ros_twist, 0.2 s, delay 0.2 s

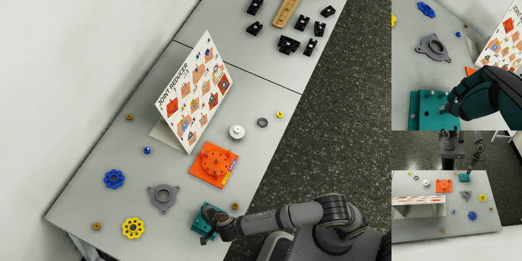R 486 183 95, 0 0 -100, 77 -64 0, 1, tips 13 33 104, 18 47 105, 3 46 105. Base. Camera 342 688 1598, 20 -47 -86, -89 -46 4

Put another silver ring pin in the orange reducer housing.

twist: {linear: {x: 0.046, y: -0.232, z: 0.007}, angular: {x: 0.03, y: -0.01, z: -0.36}}
gripper: {position: 0.000}
thumb: {thumb_x: 0.000, thumb_y: 0.000, thumb_z: 0.000}
index: {index_x: 0.000, index_y: 0.000, index_z: 0.000}
middle: {middle_x: 0.000, middle_y: 0.000, middle_z: 0.000}
cmd_vel: {linear: {x: 0.000, y: 0.000}, angular: {z: 0.00}}
